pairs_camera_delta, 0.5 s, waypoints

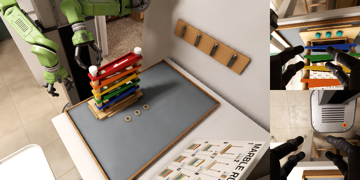R -360 -5 819, -11 59 80, 78 -44 43, 44, tips 18 -30 147, 18 30 147, -18 30 147, -18 -30 147. L -199 -117 766, 26 94 23, 88 -33 34, 43, tips 19 30 146, 18 -30 146, -18 -30 147, -18 30 146. Base. Camera 1446, 6 -65 -76

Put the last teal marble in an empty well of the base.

done
